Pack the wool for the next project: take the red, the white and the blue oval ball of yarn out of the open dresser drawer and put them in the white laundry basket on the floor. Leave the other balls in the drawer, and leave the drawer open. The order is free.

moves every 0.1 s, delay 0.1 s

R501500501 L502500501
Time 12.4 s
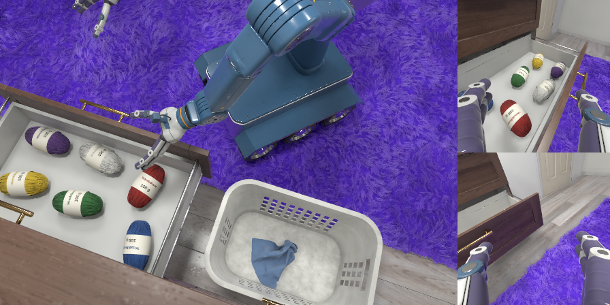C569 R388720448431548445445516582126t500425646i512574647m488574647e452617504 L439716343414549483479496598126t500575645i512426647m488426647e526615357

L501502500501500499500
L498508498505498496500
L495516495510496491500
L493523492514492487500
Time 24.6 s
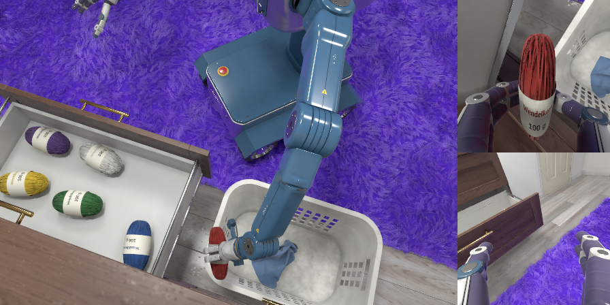C569 R388720448431548445445516582126t500425646i512574647m488574647e452617504 L492774273454589496587546516038t500530644i512475645m488476645e545663327

L527546504497493491500
L528547504496494490500
L527546504495495489500
L527546505495495489500
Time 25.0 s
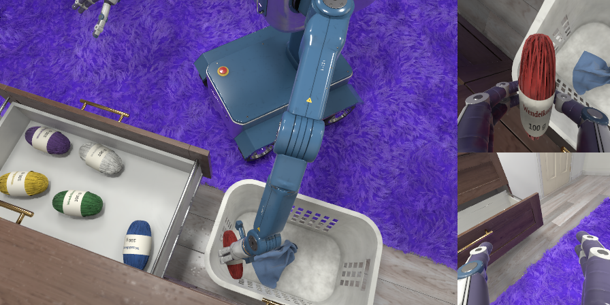C569 R388720448431548445445516582126t500425646i512574647m488574647e452617504 L503794274467594489591535522038t500530644i512475645m488476645e540675329

L527545505495495488500
L527545505494496488500
L525541505494497489500
L524536506494498491500
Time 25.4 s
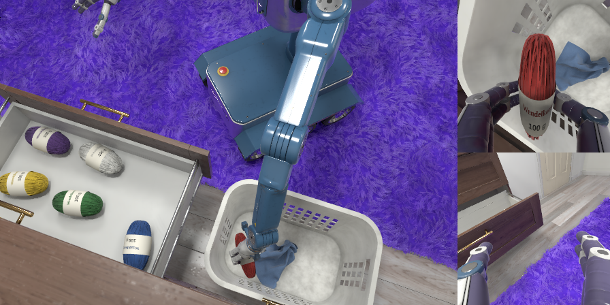C569 R388720448431548445445516582126t500425646i512574647m488574647e452617504 L513810275482597482594523526038t500530644i512475645m488476645e535691334

L520529506495499493500
L517523506496499495500
L513514505497499497500
L507506504
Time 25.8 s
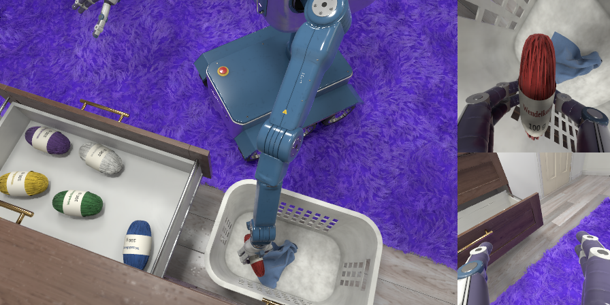C569 R388720448431548445445516582126t500425646i512574647m488574647e452617504 L523826276495596474595512528037t500530644i512475645m488476645e535706340

L503500502499500500500
L502498502
hold
R501502501 L502499503
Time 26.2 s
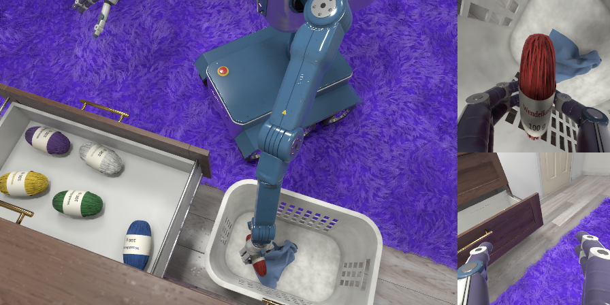C569 R388720448431548445445516582126t500425646i512574647m488574647e452617504 L524828276497596472595511528037t500530644i512475645m488476645e536709341

R501507501e496511491 L502504503e500509502
R501513501e497518491 L502511503e500516502
R501520501e497524491 L503518503e500523502
R501524501e495528490 L502523503e503531505
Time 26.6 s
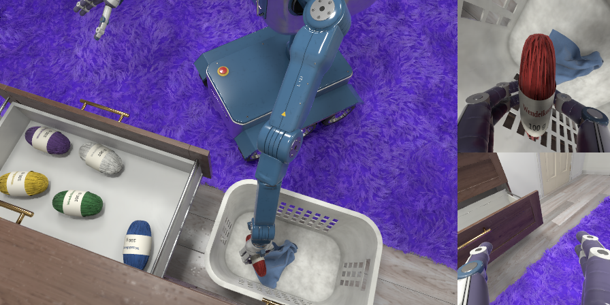C569 R388724448431548445445516582126t500425646i512574647m488574647e452620503 L524832276497596472595511528037t500530644i512475645m488476645e536711341

R501528501e494531489 L502526503e506538508
R501525501e495529490 L502524502e504533506
R501524501e496528491 L502522503e502529504
R501521501e497526492 L501519503e499523501
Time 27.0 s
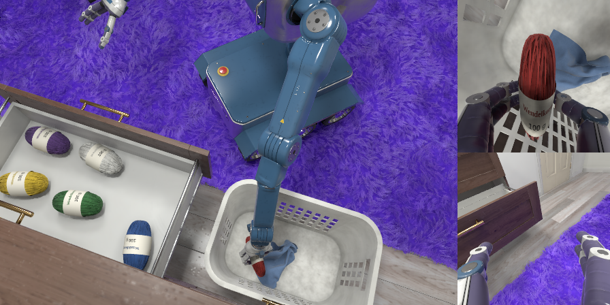C569 R388734448431548445445516582126t500425646i512574647m488574647e451630503 L524843276497596472595511528037t500530644i512475645m488476645e538723343

R501521501e497526492 L501518503e499522501
R501521501e497526492 L502518502e500523501
R501521501e497526492 L502519502e501525502
R501522501e497526492 L502520503e501526503
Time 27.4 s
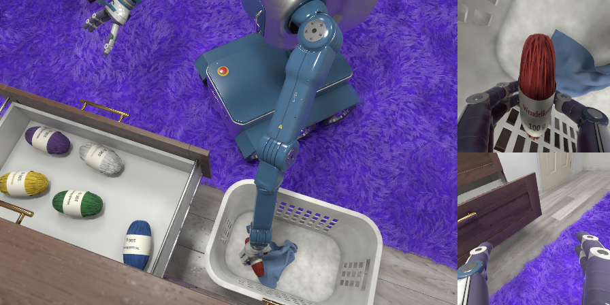C569 R388743448431548445445516582126t500425646i512574647m488574647e451639503 L524852276497596472595511528037t500530644i512475645m488476645e537732343

R501522501e496527492 L502521503e501527503
R501523501e497527492 L502521503t500473491i500522493m500522492e501526502
R501521501e498526493 L501519502e499523501
R501519501e499525494 L501517502e497519499
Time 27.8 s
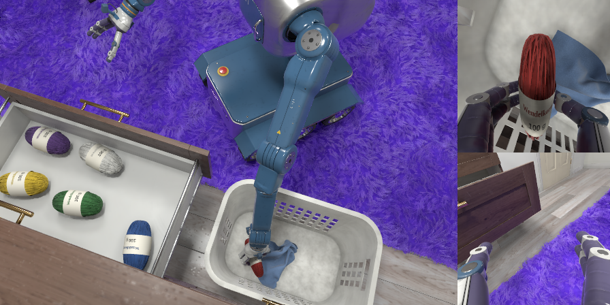C569 R389752448431548445445516582126t500425646i512574647m488574647e451648502 L524861276497596472595511528037t500530644i512475645m488476645e537742343

R501515501e500521495 L502512502e495512496
R501508501e499514494 L502506503e497507498
hold
hold
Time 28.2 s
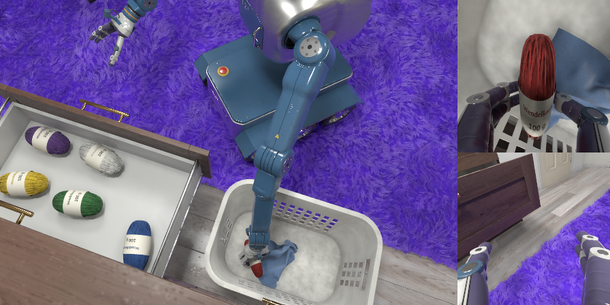C569 R388757448431548445445516582126t500425646i512574647m488574647e452655503 L524866276497596472595511528037t500530644i512475645m488476645e536746341

hold
hold
Lt500475492m500521493
L502498502t500488497i500511497m500511497
L502497502t500501500i500499500m500499500
